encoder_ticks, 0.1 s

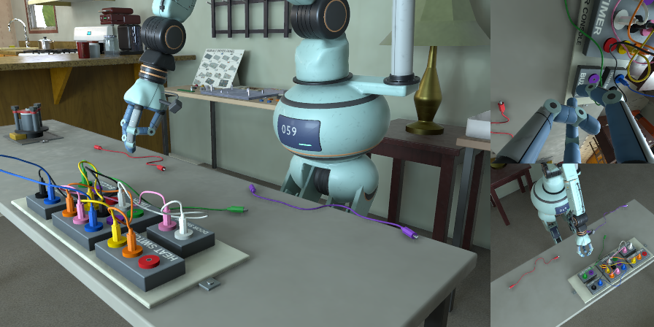R joints 11 33 115 -16 6 26, 488 -119 832, 30 -11 -95, 88 -34 32, 23, tips 0 28 102, 13 8 146, -13 7 147. Torso joints 271. Base. Camera 977 730 1068, -67 -68 -28, -71 70 -1
2179,2429,3354,1866,2113,2339,23,0,28,102,13,8,146,-13,7,147,271,0,0,2048

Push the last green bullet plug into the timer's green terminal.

2147,2443,3312,1920,2220,2377,23,0,28,102,14,8,146,-13,7,147,271,0,0,2048
